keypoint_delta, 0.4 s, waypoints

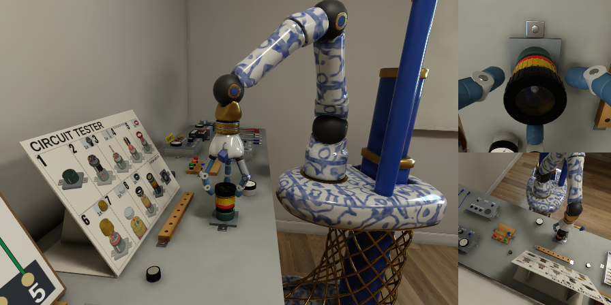R -1 294 642, 0 100 0, -82 0 58, 63, tips 0 -39 147, 34 20 146, -34 20 146. Base. Camera 390, 1 29 96, 100 -3 0

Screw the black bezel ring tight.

R500499500507501572494500429t500500500i500500500m500500500 B500500500
